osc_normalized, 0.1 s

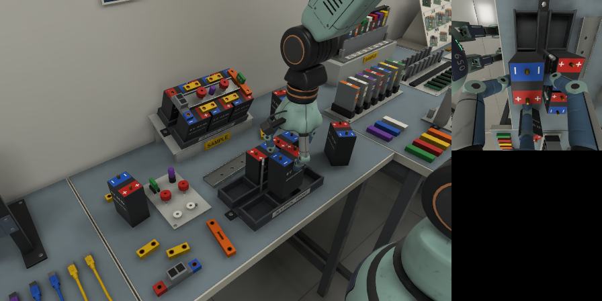R 303 -36 130, 0 -1 -100, 83 -55 0, 43, tips 0 -32 145, 28 16 145, -20 13 143. Base. Camera -11 444 584, 59 -52 -62, -67 -74 -1

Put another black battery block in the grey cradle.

[0.001, 0.001, -0.006, 0.000, 0.000, 0.000, 0.61, 0.000, 0.000, 0.000, 0.000, 0.000, 0.000, 0.000, 0.000, 0.000, 0.000, 0.000, 0.000]
